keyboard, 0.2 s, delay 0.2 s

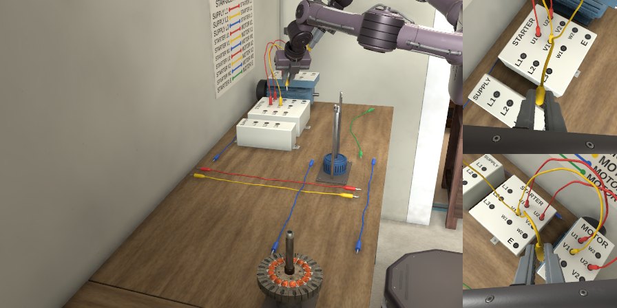R 287 373 1750, -57 81 -8, -40 -20 89, 11. L 169 439 1498, -12 85 51, 99 6 13, 11. Base. Camera 667, -2 43 90, 100 5 0

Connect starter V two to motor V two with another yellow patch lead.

R> d5 f12 w33 k4 e5 j5 x11 L> d7 f12 w51 i6 q10 j2 x11
